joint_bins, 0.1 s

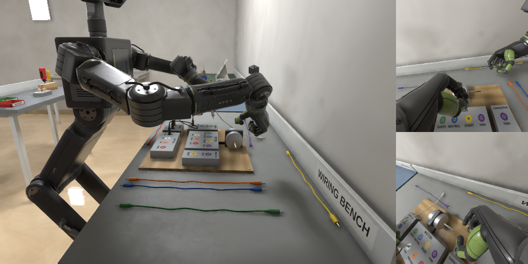R joints 70 34 -62 64 101 -73 24, 569 -126 142, -50 56 -67, 87 32 -38, 15, tips 17 26 106, 17 68 108, 6 43 74, -10 40 66, -22 39 60. L joints 73 30 -78 126 35 -90 115, 452 1 174, 15 -44 -88, -96 -28 -2, 1, tips 16 -38 124, 23 -53 125, 6 -56 126, -10 -43 56, -22 -42 51. Torso joints 417. Base. Camera 459 -950 407, -6 94 -33, 100 7 0

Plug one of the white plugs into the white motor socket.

126 123 128 117 128 130 120 38 128 128 128 128 128 128 128 128 128 128 128 128 128 128 128 130 123 126 131 132 109 131 0 128 128 128 128 128 128 128 128 128 128 128 128 128 128 128 129 128 128 128
